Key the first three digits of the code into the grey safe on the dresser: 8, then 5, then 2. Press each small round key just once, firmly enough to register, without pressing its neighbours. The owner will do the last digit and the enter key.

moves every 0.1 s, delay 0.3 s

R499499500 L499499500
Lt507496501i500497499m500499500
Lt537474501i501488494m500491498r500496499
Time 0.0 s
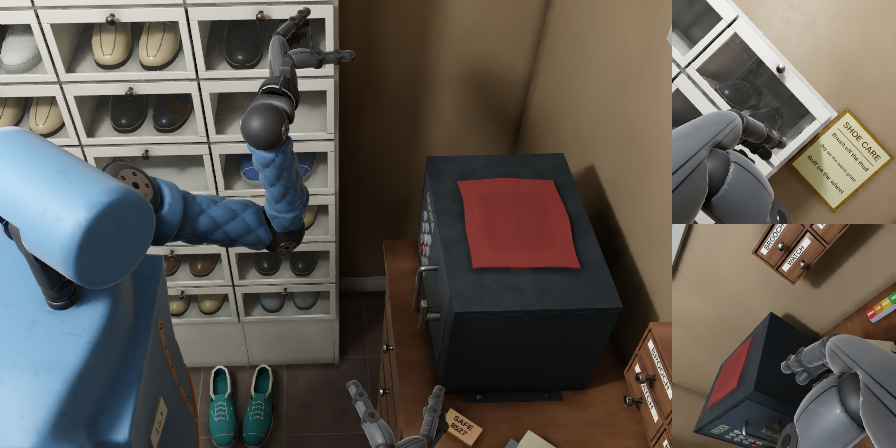C546 R520719374497507600596527501096t517487622i529606624m506607625r482607621e453760286 L495662508578500562562513422096t517513622i529394624m506393625r482393621e473741474

L498498499t558444488i503473483m500475493r499487495
Lt549420467i504469477m500467487r497473485
Lt510414454i503477481m500471484r497471480
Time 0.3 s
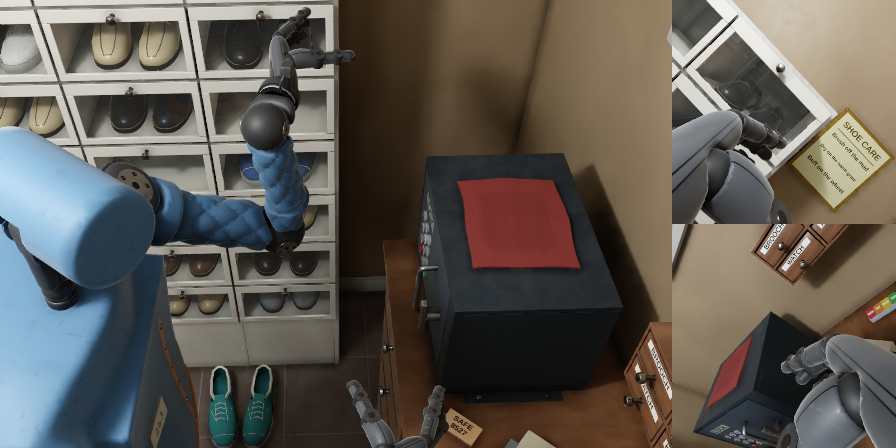C546 R520719374497507600596527501096t517487622i529606624m506607625r482607621e453760286 L495662508578500562562513422096t522510623i529392623m506392625r482393621e473741474

Lt482438464m500483488
L499499500t483472484m500491491r499491492
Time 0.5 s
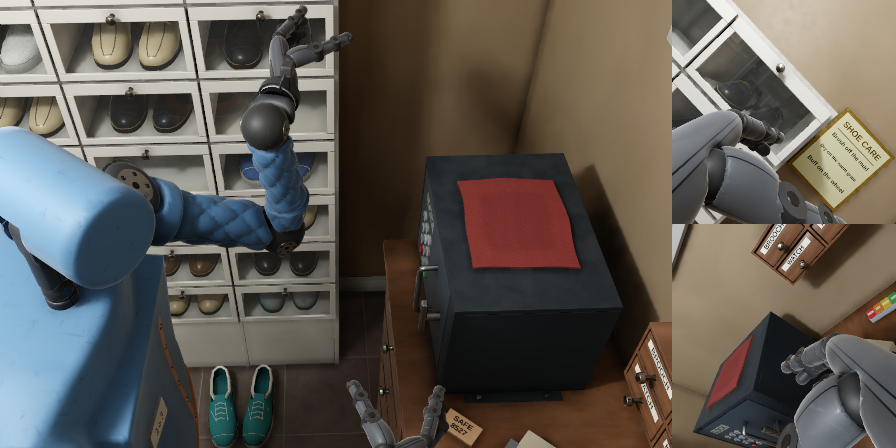C546 R520719374497507600596527501096t517487622i529606624m506607625r482607621e453760286 L495662508578500562562513422082t568475618i531377615m506375621r481383618e473741474

Lt493494497m500498498
Lt495504507i500504503m500528517r501511509
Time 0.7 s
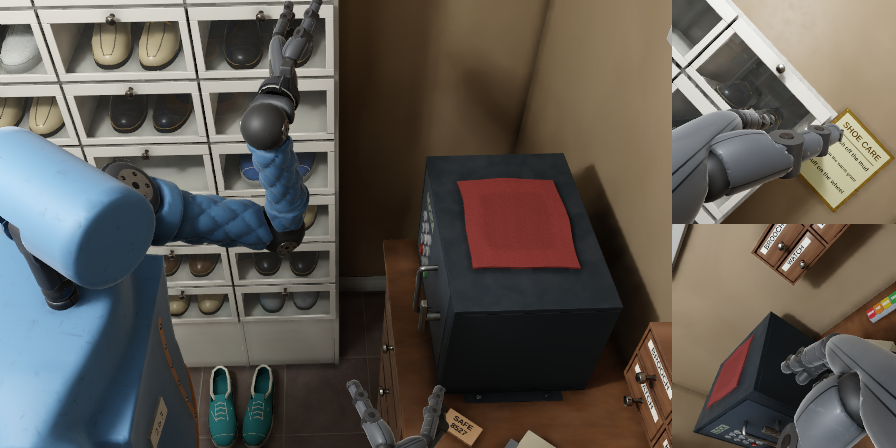C546 R520719374497507600596527501096t517487622i529606624m506607625r482607621e453760286 L495662507578500562562513422041t579417584i533364604m506356610r479363604e473741474

Lt489511514i499512510m500583513r506560521
Lt480516516i498521514m500603471r509597492
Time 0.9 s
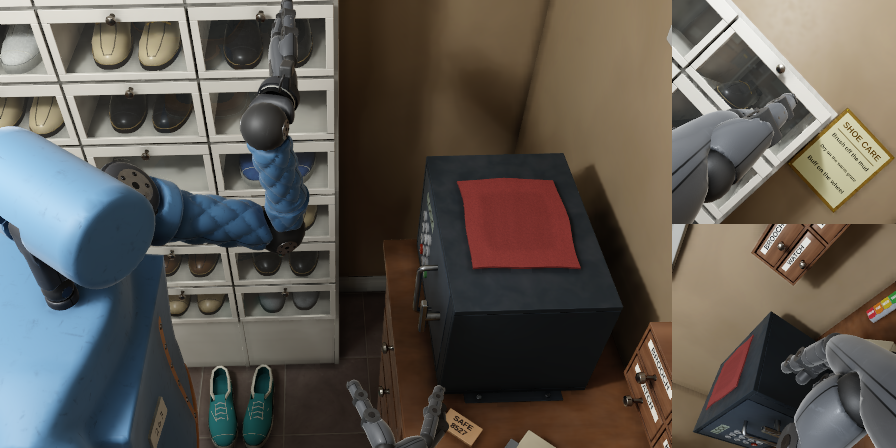C546 R520719374497507600596527501096t517487622i529606624m506607625r482607621e453760286 L495662508578500562562513422028t565401576i533363603m506351605r478358599e473741474

Lt477516511i498516510m500572444r507584450
Lt482510505i499509504m500525454r502540441
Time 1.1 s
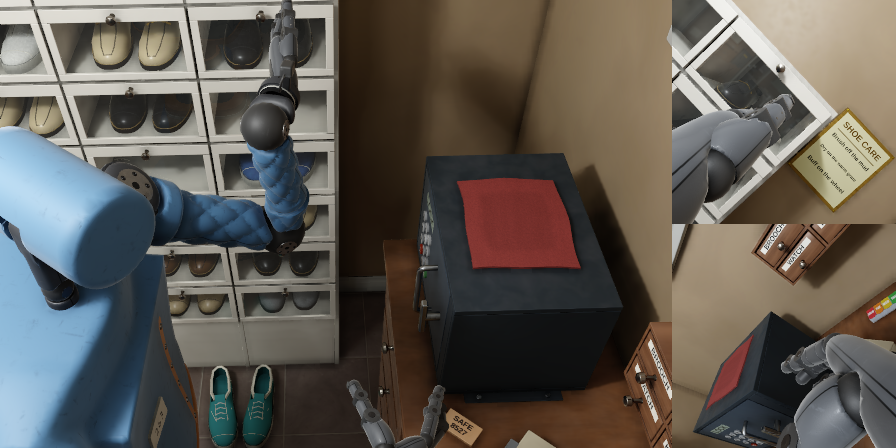C546 R520719374497507600596527501096t517487622i529606624m506607625r482607621e453760286 L495662508578500562562513422019t563404581i532367607m506370618r479367607e473741474

Li500502500r500506466
Lt497503501i500501500m500500493
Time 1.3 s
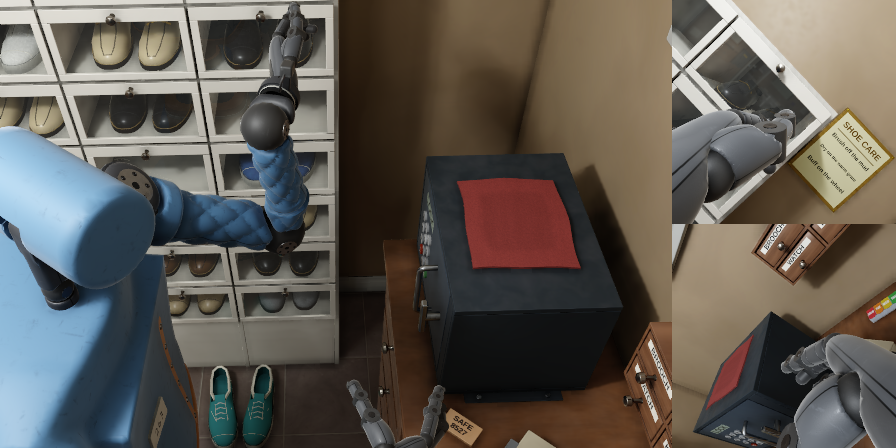C546 R520719374497507600596527501096t517487622i529606624m506607625r482607621e453760286 L495662508578501562562513422000t550414592i530383618m506451600r486443608e473741474

Lt499502501i500499499m500499495
L501503500501501501500t499501500m500499496e496507495
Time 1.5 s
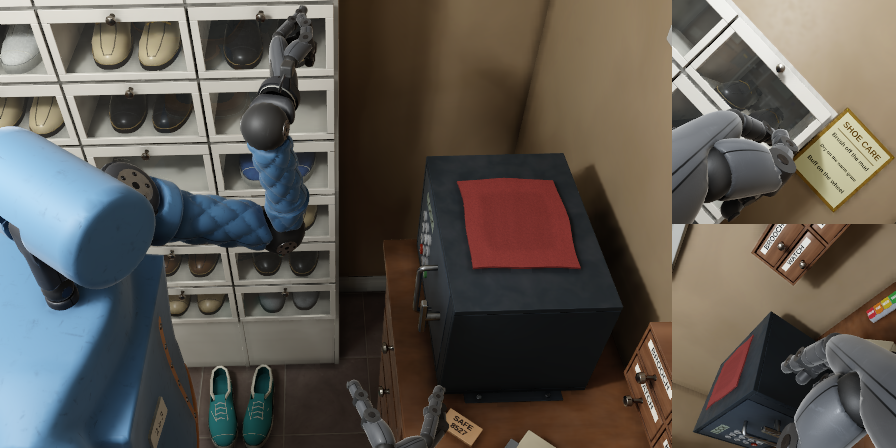C546 R520719374497507600596527501096t517487622i529606624m506607625r482607621e453760286 L495662508578501562562513422000t538421594i529390622m506461571r487463564e473741474

L506510501503502503500e491518488
L512521502506504506500e478530490
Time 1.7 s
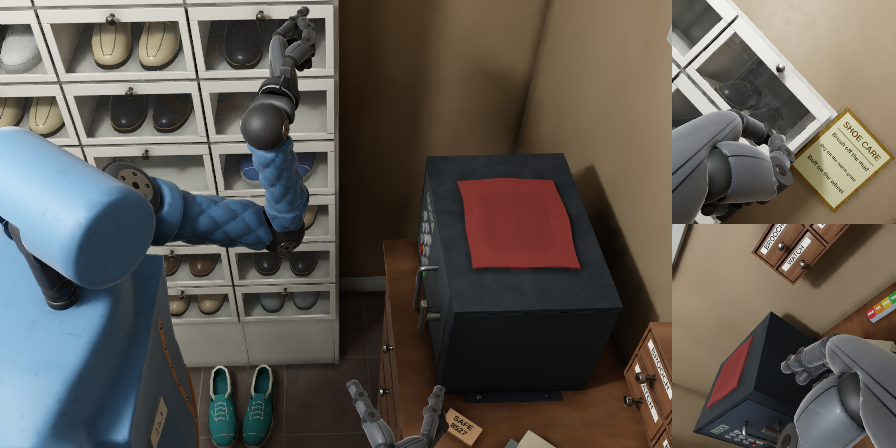C546 R520719374497507600596527501096t517487622i529606624m506607625r482607621e453760286 L495662508578501562562513422000t536422595i529393623m506461567r487462560e473741474

L518533503508507508500e460538500
L521541504509508510500e447539507
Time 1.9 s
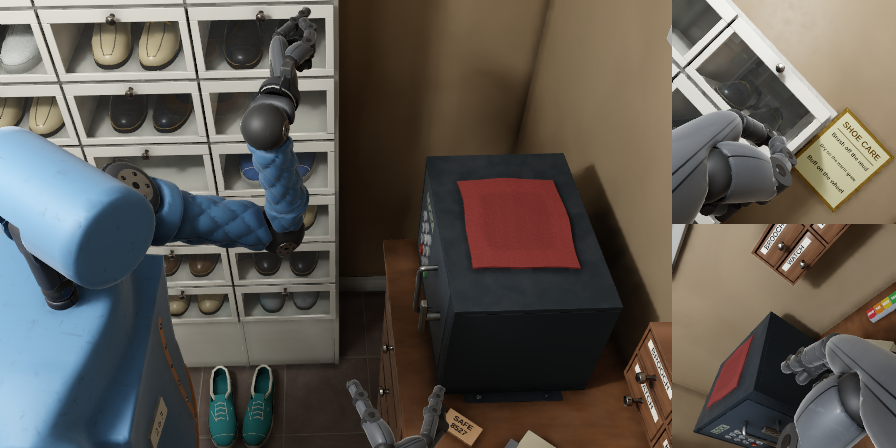C546 R520718374497507600596527501096t517487622i529606624m506607625r482607621e453760286 L496663508579501561561514422000t535423595i529393623m506460565r487462560e471745472

R498498500 L521544504510508511500e442534508
L521545501511509511500e441528508
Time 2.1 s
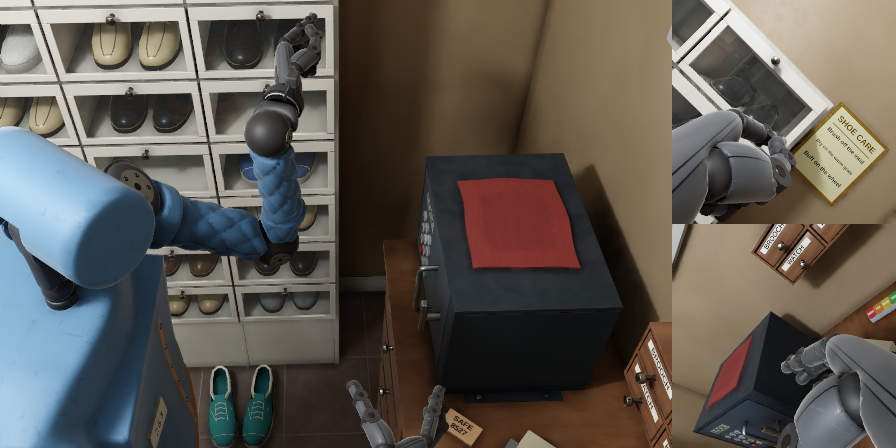C546 R520719374497507600596527501096t517487622i529606624m506607625r482607621e453760286 L500669508581502558557522420000t535423595i529393623m506460565r487462560e463753472

L520546499511509511500e442521509
L518547498511509512500e446514508
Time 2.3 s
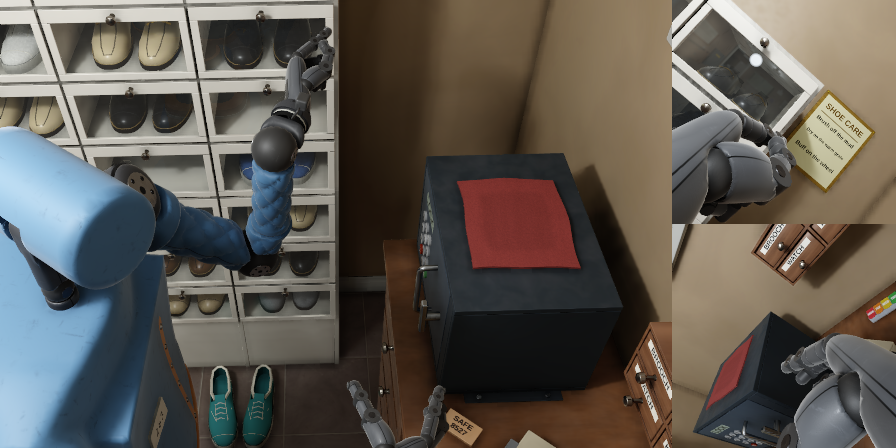C546 R520718374497507600596527501096t517487622i529606624m506607625r482607621e453759286 L505679509584505554549532419000t535423595i529393623m506460565r487462560e450761474

L516548497510509512500e450508507
L515548496510509512500e455504507
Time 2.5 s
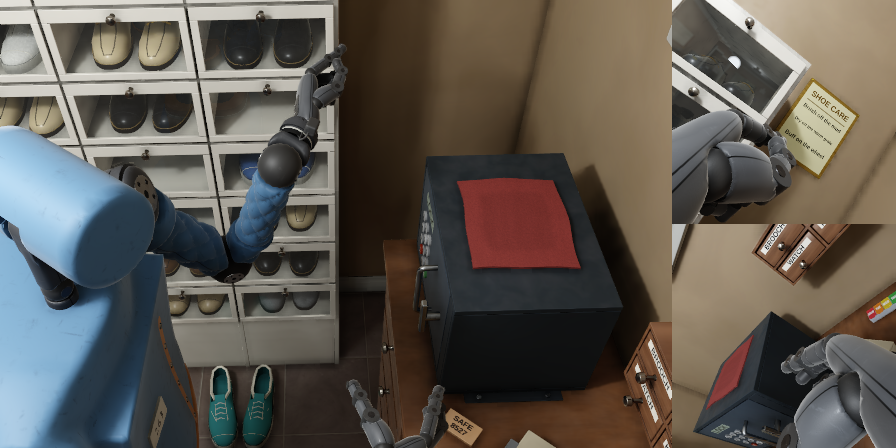C546 R520719374497507600596527501096t517487622i529606624m506607625r482607621e453760286 L510689509587508548541543419000t535423595i529393623m506460565r487462560e437765475

L513547494511509512500e460500507
L512548492511509511500e465498506
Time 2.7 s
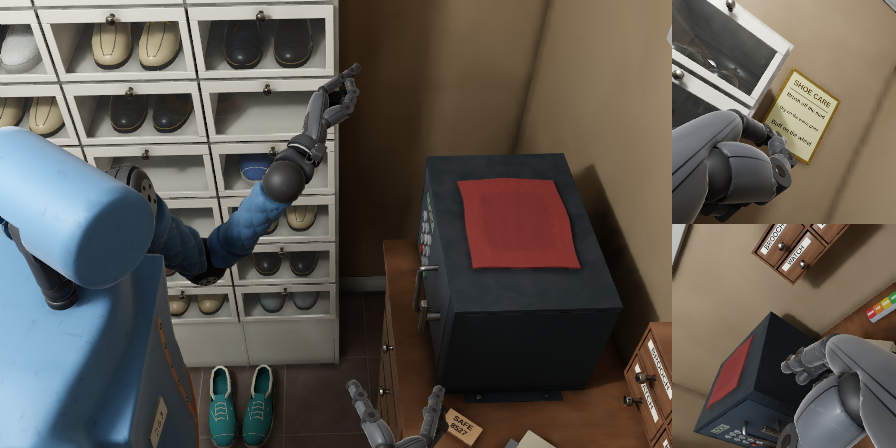C546 R520718374497507600596527501096t517487622i529606624m506607625r482607621e453760286 L514700508590512543531552421000t535423595i529393623m506460565r487462560e426767477

L510548491510509511500e470497505
L508548490510509512500e475496505
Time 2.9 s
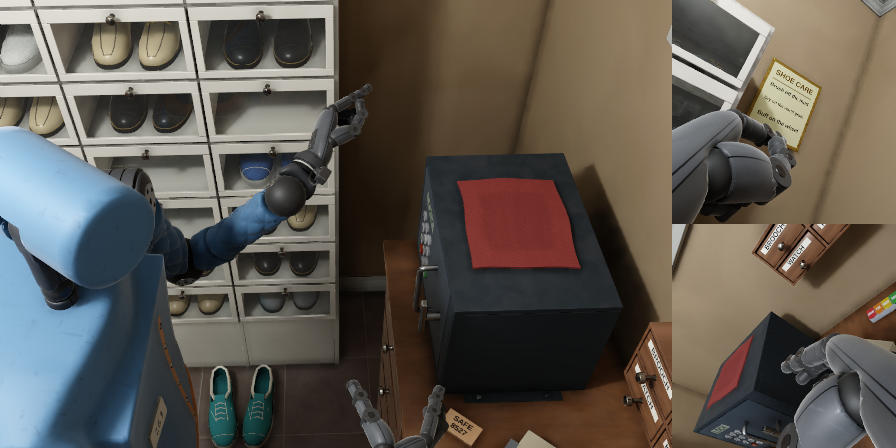C546 R520718374497507600596527501096t517487622i529606624m506607625r482607621e453760286 L518711507591518538520561423000t535423595i529393623m506460565r487462560e417768478

L507548488511509512500e479496504
L506548487511509511500e482496503
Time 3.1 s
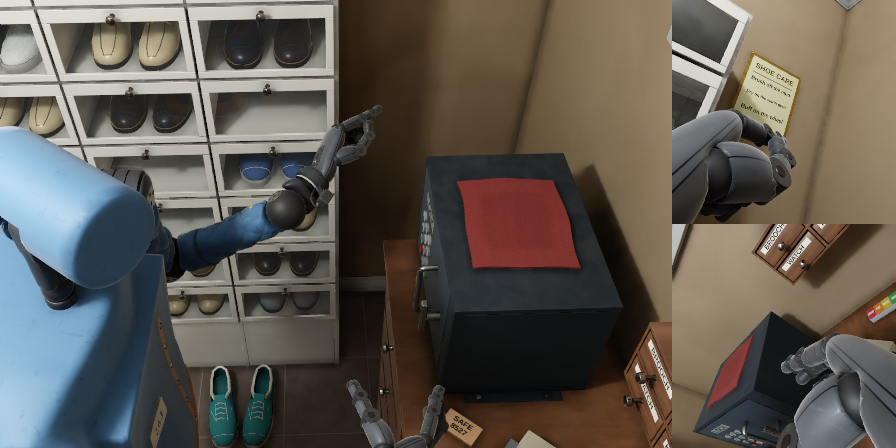C546 R520718374497507600596527501096t517487622i529606624m506607625r482607621e453760286 L521722505592522533510568428000t535423595i529393623m506460565r487462560e409767479

L504547486510509511500e486496503
L503547484510509512500e488496503
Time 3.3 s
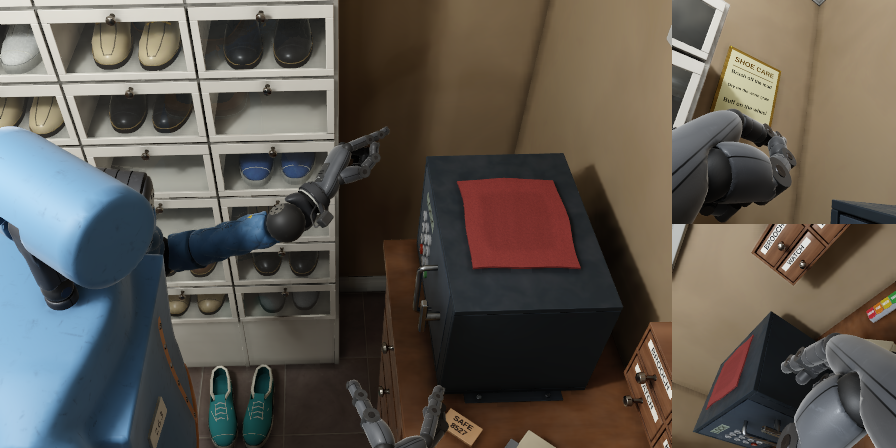C546 R520719374497507600596527501096t517487622i529606624m506607625r482607621e453760286 L523734503591528529498574433000t535423595i529393623m506460565r487462560e404766480

L502547483511509512500e491497502
L501546482511509511500e494497502
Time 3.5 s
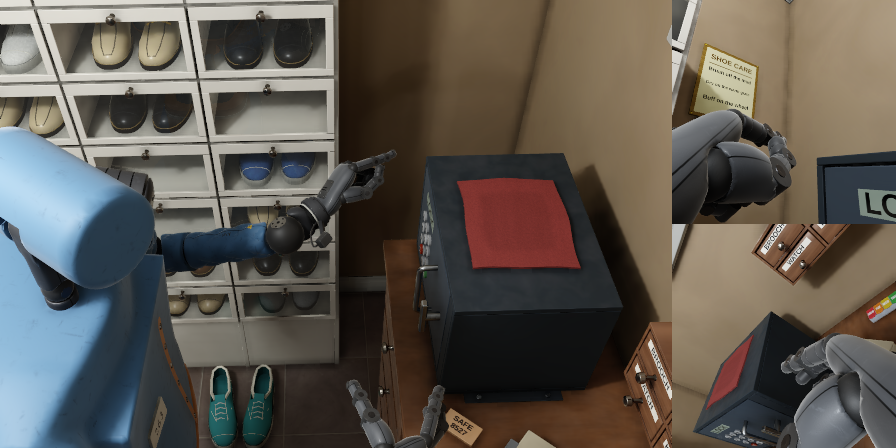C546 R520718374497507600596527501096t517487622i529606624m506607625r482607621e453760286 L524745500591534525487579440000t535423595i529393623m506460565r487462560e401765481

L500545481510509511500
L501541483509508511500
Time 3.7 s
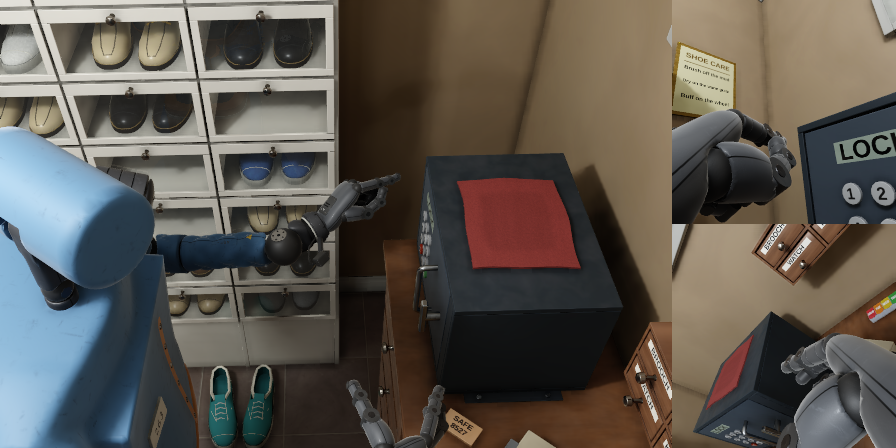C546 R520718374497507600596527501096t517487622i529606624m506607625r482607621e453760286 L525756496589540522476582448000t535423595i529393623m506460565r487462560e399765481

L502536485508507510500
L503526489507505507500
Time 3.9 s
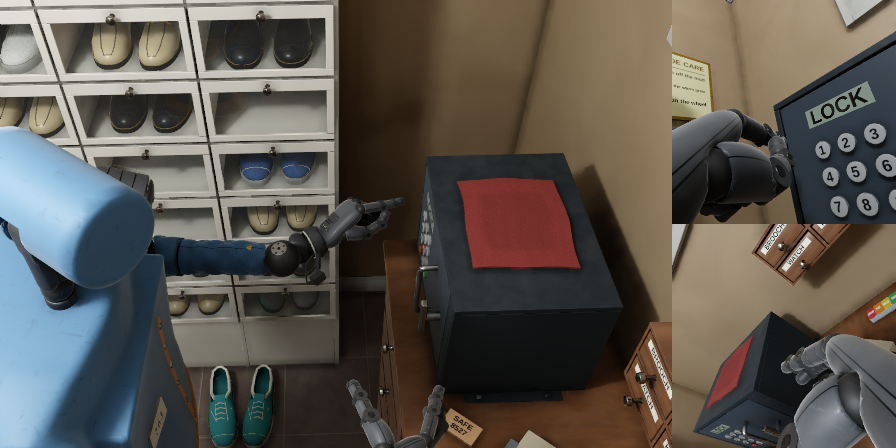C546 R520718374497507600596527501096t517487622i529606624m506607625r482607621e453759286 L525766492587546520466583457000t535423595i529393623m506460565r487462560e398764481

L504516493505504504500
L503508496502502503500
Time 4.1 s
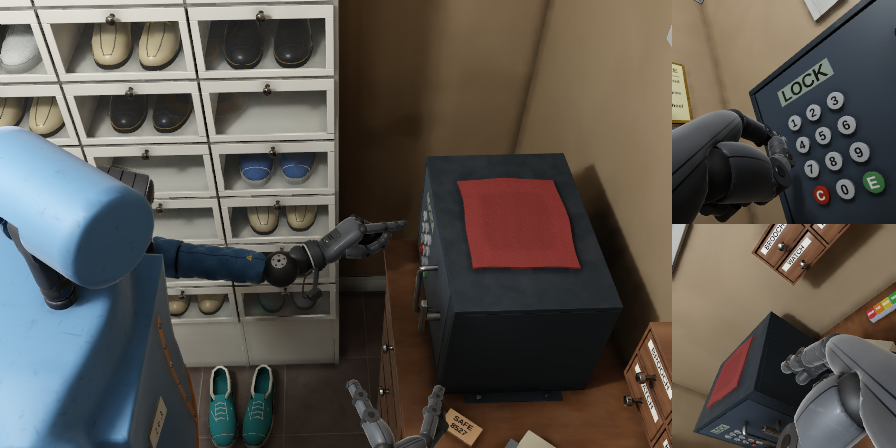C546 R520718374497507600596527501096t517487622i529606624m506607625r482607621e453760286 L525776489584552518457583464000t535423595i529393623m506460565r487462560e398764481

L501502499
hold
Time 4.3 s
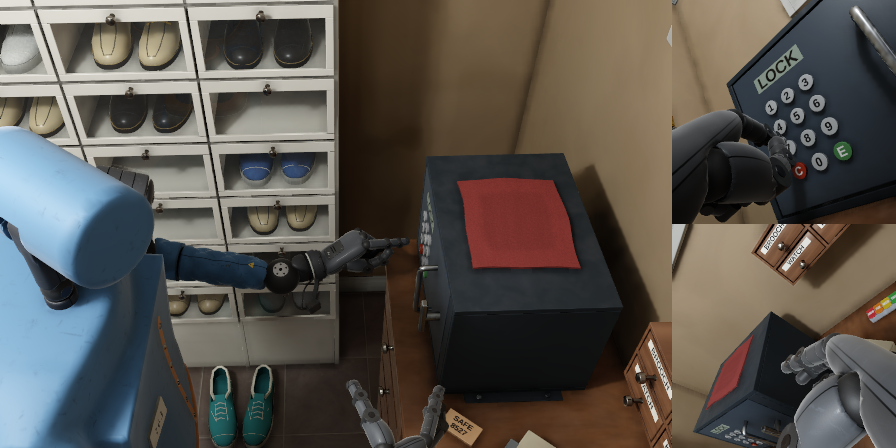C546 R520719374497507600596527501096t517487622i529606624m506607625r482607621e453760286 L526781486582554518452582470000t535423595i529393623m506460565r487462560e399765481

hold
hold
